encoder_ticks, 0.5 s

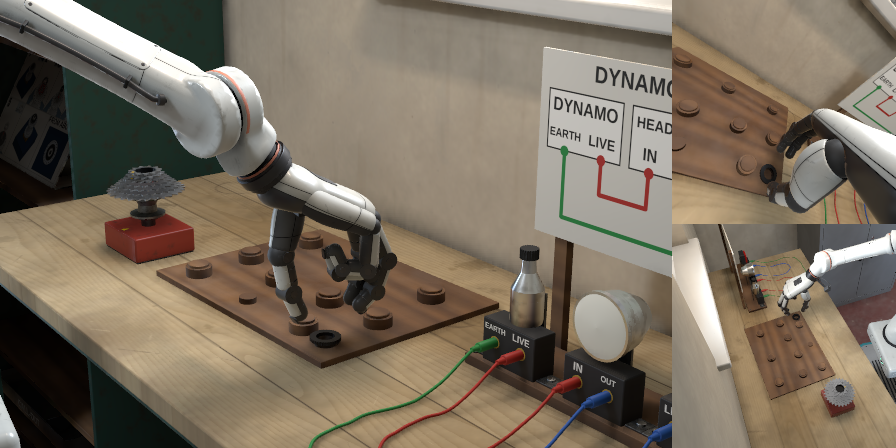R joints 29 -3 122 26 36 -63, 553 -168 68, 3 1 -100, 100 -1 3, 55, tips 22 28 177, 34 104 178, 9 105 178, -14 57 94, -30 55 85. Torso joints 361. Camera 16 -1311 581, 41 86 -31, 90 -43 -1
2372,2013,3433,2347,2459,1335,55,22,28,177,34,104,178,9,105,178,-14,57,94,-30,55,85,361

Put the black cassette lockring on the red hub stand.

2372,2017,3441,2361,2448,1325,33,22,41,177,34,92,178,9,93,178,-14,58,93,-30,55,85,361
